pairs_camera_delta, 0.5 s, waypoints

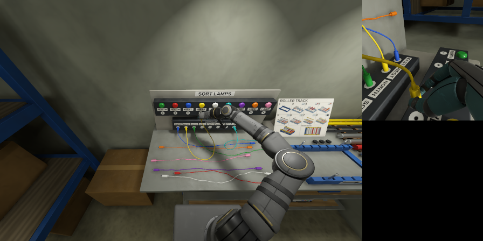R 136 -20 795, 0 6 100, -100 0 0, 1, tips 15 31 104, 13 52 105, 5 38 53. Base. Head 0 42. Camera 743, 0 -75 -66

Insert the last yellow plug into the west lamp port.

position x=-1 y=-9 z=+14 rotation rx=+0.1 ry=+0.0 rz=+0.1 grip=-1 thumb thumb_x=+1 thumb_y=+25 thumb_z=-12 index index_x=+5 index_y=-24 index_z=-11 middle middle_x=+0 middle_y=+0 middle_z=+0
